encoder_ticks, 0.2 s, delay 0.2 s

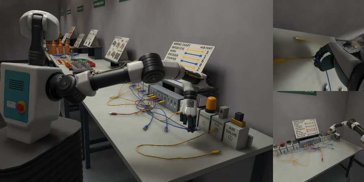R joints -29 117 55 -70 99 -40, 342 -636 68, 1 0 -100, -98 -17 -1, 10, tips 15 31 124, 24 56 125, 7 55 125, -10 43 56, -22 42 50. Torso joints 193. Base. Camera -590 -745 522, 88 37 -29, 40 -92 3
1713,3385,2673,1251,3170,1591,10,15,31,124,24,56,125,7,55,125,-10,43,56,-22,42,50,193,0,0,2048

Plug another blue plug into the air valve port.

1711,3383,2670,1252,3169,1587,0,19,53,117,22,47,121,6,45,120,-11,43,56,-22,42,50,193,11,-43,1968
